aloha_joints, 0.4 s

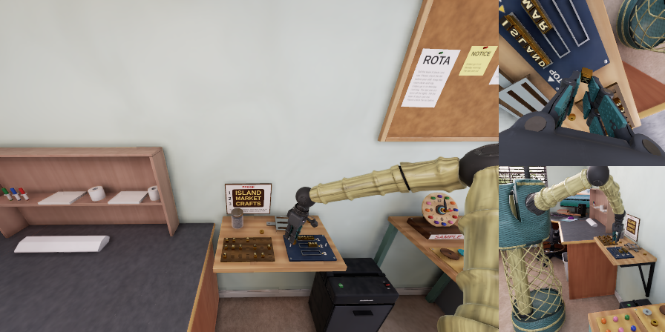R joints 132 57 25 112 -69 -49 6, 660 -378 85, 4 18 -98, -48 87 14, 17. Torso joints 715. Base. Camera 139 -25 728, 88 -24 -41, -26 -96 0
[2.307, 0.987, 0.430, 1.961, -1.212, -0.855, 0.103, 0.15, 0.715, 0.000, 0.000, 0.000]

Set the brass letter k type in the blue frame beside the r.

[2.260, 1.189, 0.532, 1.938, -1.183, -0.897, -0.693, 0.08, 0.716, 0.000, 0.000, 0.000]
